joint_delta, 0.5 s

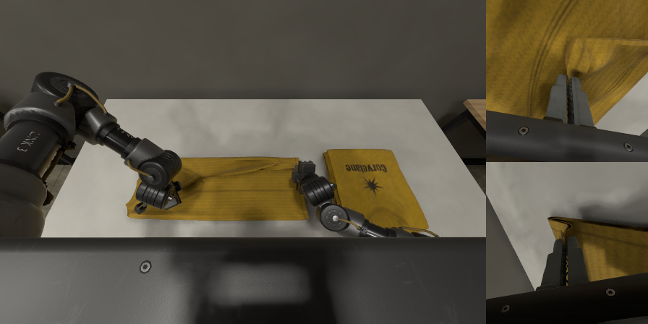R joints 10 35 -62 115 42 -61 -62, 473 -222 38, 73 0 -68, -68 0 -73, 4. L joints 79 22 -136 127 -71 -57 136, 378 259 45, 39 12 -91, 82 41 41, 4. Torso joints 833. Base. Head 0 60. Camera 116 0 712, 50 0 -87, 0 -100 0

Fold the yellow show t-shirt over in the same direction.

R468489461485632619416496 L483484475521472441551502 B500500500
